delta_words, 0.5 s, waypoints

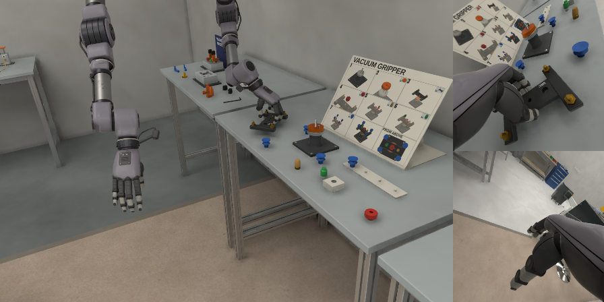R -308 597 919, 0 100 0, 6 0 -100, 96, tips 15 -12 123, 26 105 124, 5 106 125, -16 106 122, -40 102 103. L 125 600 1418, -1 100 0, -89 -1 46, 39, tips 14 -20 124, 23 -74 125, 5 -74 126, -12 -41 60, -27 -39 54. Base. Camera 640, -4 46 89, 100 8 0

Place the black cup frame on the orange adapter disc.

R right 1 near 1t500500500 L right 50 up 90 near 70 cw 1 tipright 1 close 15t504473493i499513497m500513496r500499499l500499498 B500500500
